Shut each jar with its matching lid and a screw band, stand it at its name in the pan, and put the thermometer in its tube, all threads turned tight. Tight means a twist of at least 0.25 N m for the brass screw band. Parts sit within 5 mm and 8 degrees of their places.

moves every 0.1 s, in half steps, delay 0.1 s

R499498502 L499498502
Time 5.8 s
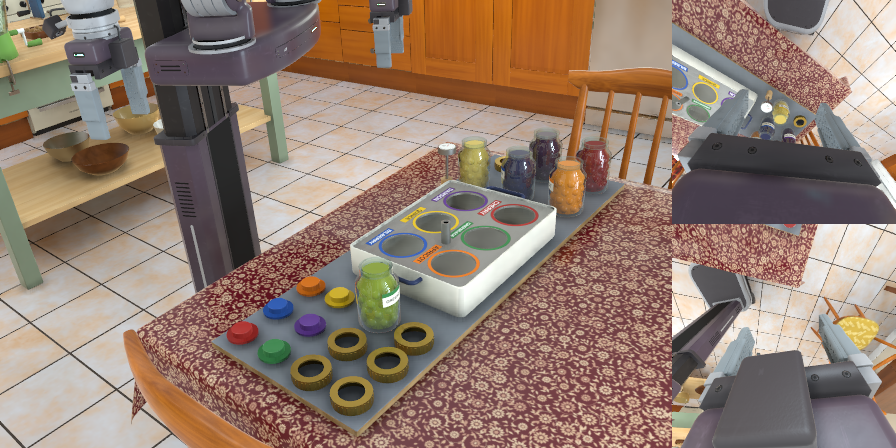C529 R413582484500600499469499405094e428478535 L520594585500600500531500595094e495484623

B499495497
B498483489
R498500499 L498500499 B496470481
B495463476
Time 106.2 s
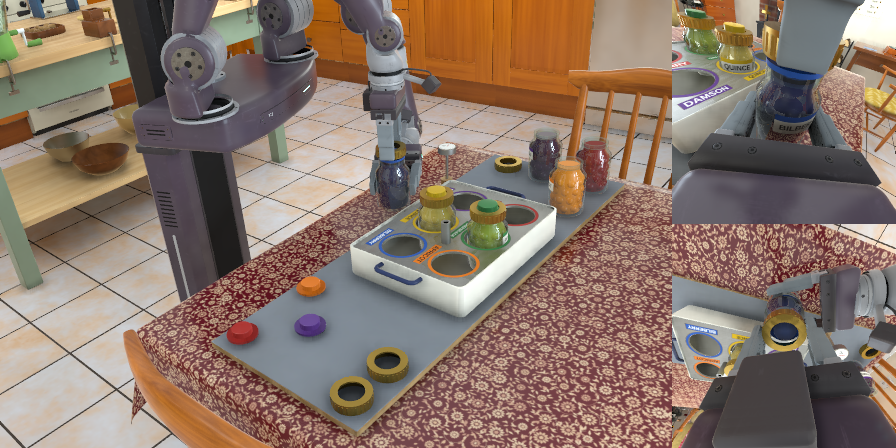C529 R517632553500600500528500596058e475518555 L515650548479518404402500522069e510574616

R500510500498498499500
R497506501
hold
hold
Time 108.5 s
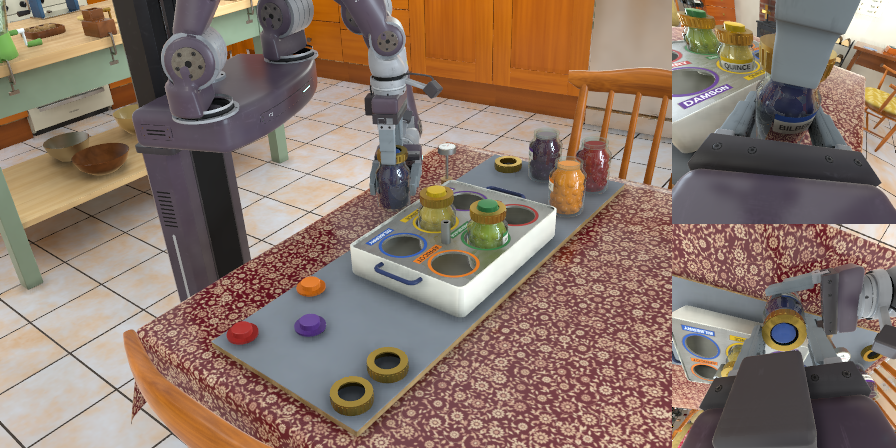C529 R518634553500600500528500596058e477519555 L515650548479518404402500522069e510574616

R497480501
R497488501
hold
hold
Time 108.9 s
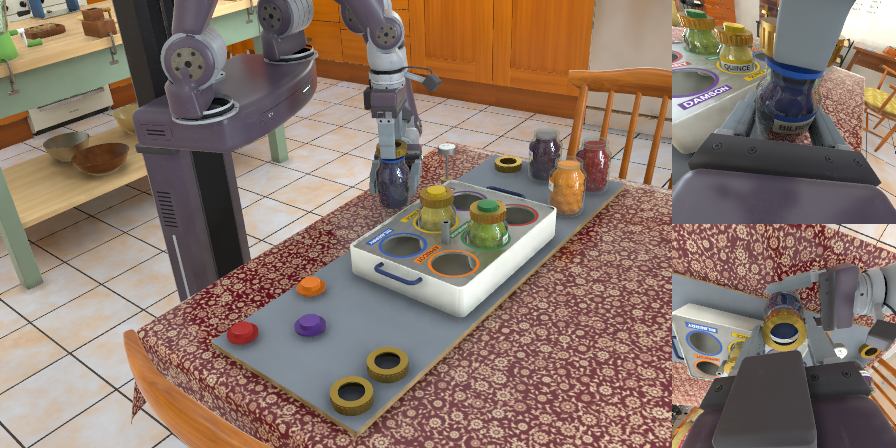C529 R518631553500600500528500596058e475517555 L515650548478518404402500522069e510574616

hold
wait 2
R497504501
R496512500
R497516501
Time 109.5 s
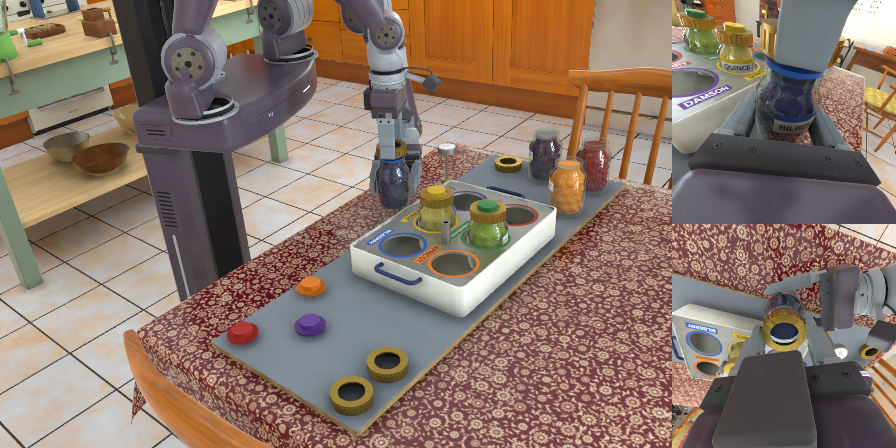C529 R517632553500600500528500596058e475517555 L515650548479518404402500522069e510574616

R497512501
R497506501
R497502501
hold
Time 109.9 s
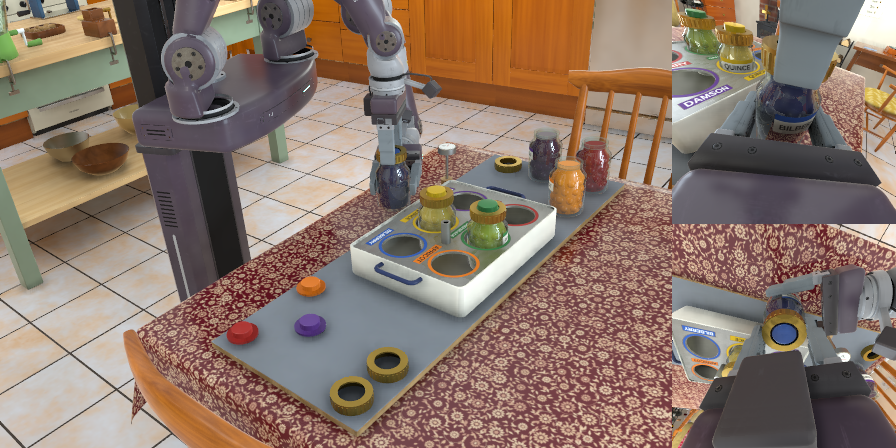C529 R517634553500600500528500596058e477519555 L515650548478518404402500522069e510574616

hold
R497500501500534500500
R497502501500572500500
R499504502498598499500
R500502500498610499500
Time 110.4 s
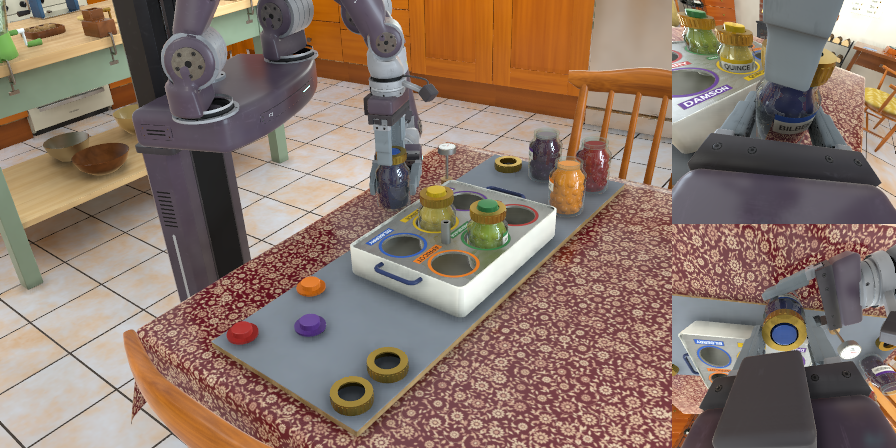C529 R517635553500600500551500586058e477519555 L515650548479518404402500522069e510574616

R500500500498616499500
R498500499498616499500
R497500501498616499500
R499500502498616499500
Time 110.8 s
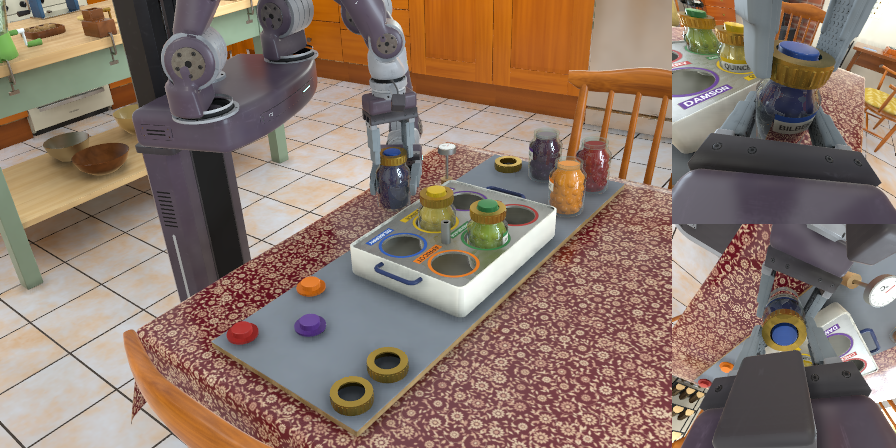C529 R517635553500600500598500521058e477520555 L515650548478518404402500522069e510574616

R500500500498616499500
R500500500498616499500
R498500499498618499500
R498500499498618499500
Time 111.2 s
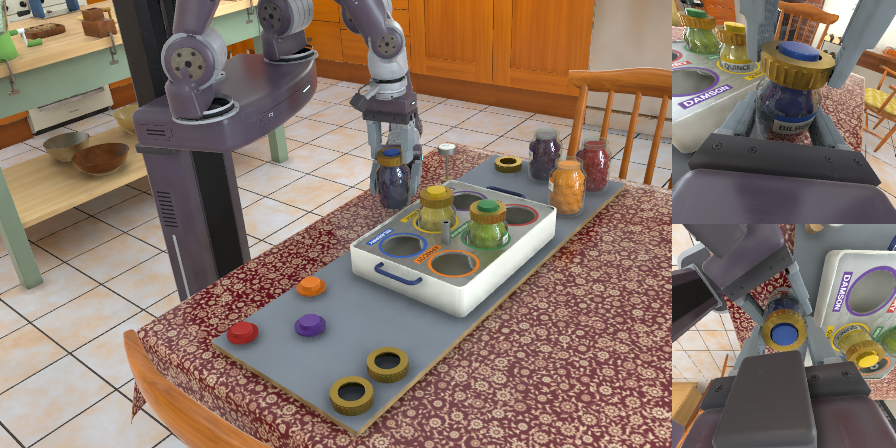C529 R517635553500600500580500440058e477520555 L515650548478518404402500522069e510574616

R498500499499616497500
R498500499498616499500
R498500499500616500500
R500500500498616499500
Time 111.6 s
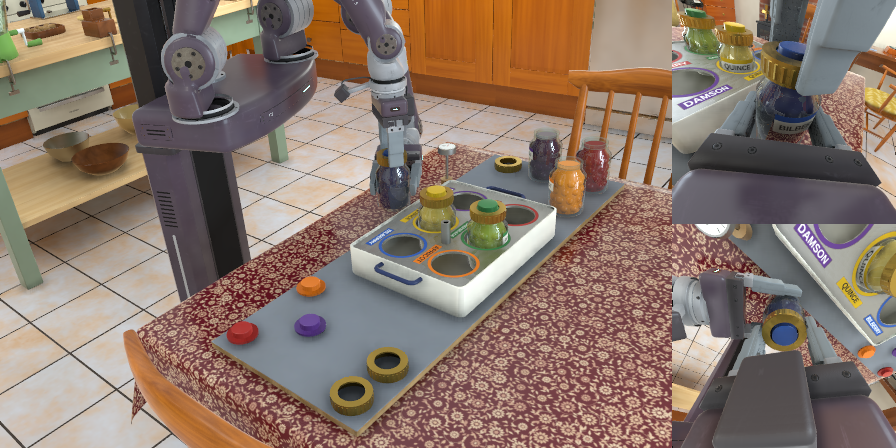C529 R517635553500600500496500400058e477520555 L515650548478518404402500522069e510574616

R497500501498618499500
R497500501498618499500
R498500499498616499500
R498500499498616499500
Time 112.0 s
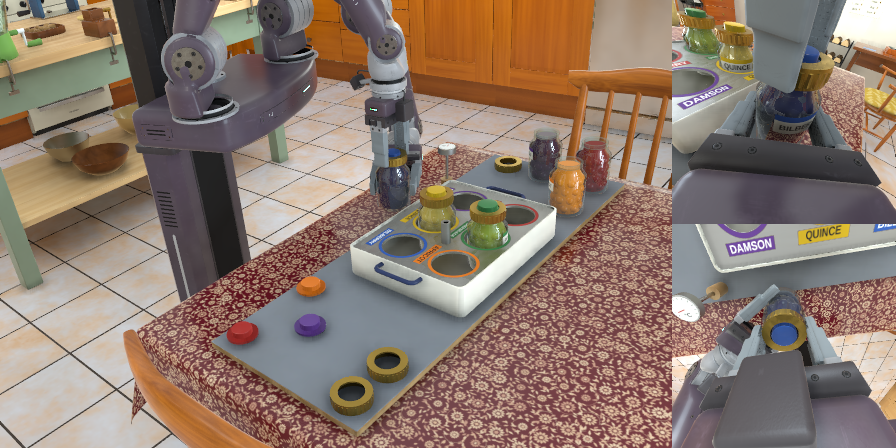C529 R517635553500600500428500430058e477520555 L515650548478518404402500522069e510574616

R497500501498616499500e507498499
R497500501498616499500
R497500501498616499500
R497502501498616499500
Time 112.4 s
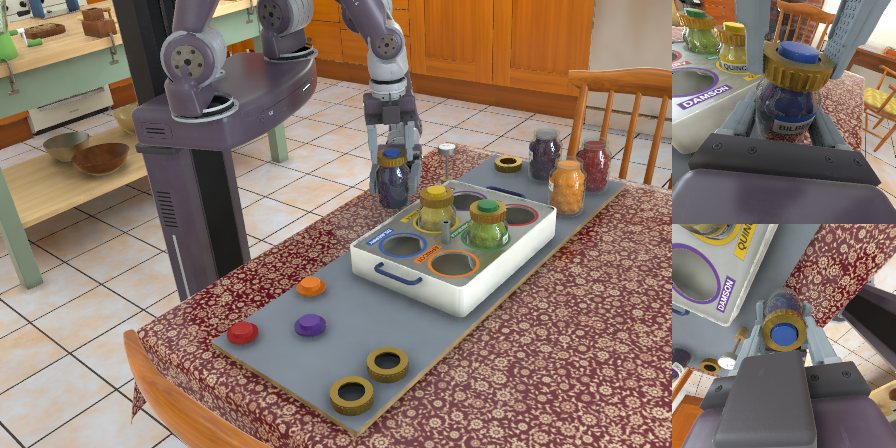C529 R517635553500600500400500508058e478520555 L515650548478518404402500522069e510574616

R497500501498618499500
R497500501498616499500
R497500501498604499500
R497500501500588500511
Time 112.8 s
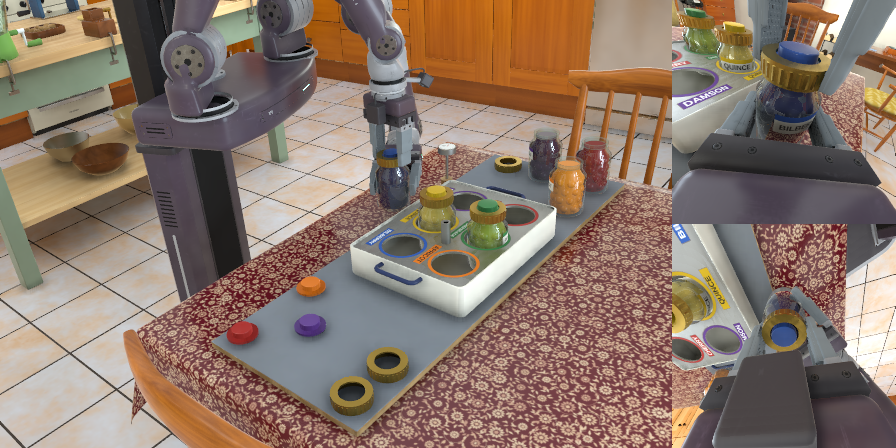C529 R517636553500600500441500581058e478520555 L515650548478518404402500522069e510574616

R497500501500552500500
R500498500500514500500
R500498500500468500500
R497498501500428500500
